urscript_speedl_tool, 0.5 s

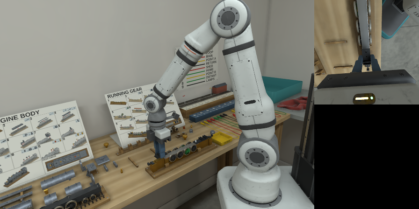R -28 464 723, 0 100 0, 55 0 -84, 24. Base. Camera 1403, -3 33 94, 100 9 0

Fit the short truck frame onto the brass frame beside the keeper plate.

speedl(in_tool([-0.001, -0.001, 0.010, 0.00, 0.00, 0.00]), a=5)
rq_move(255)
set_base([0.000, 0.000, 0.000])
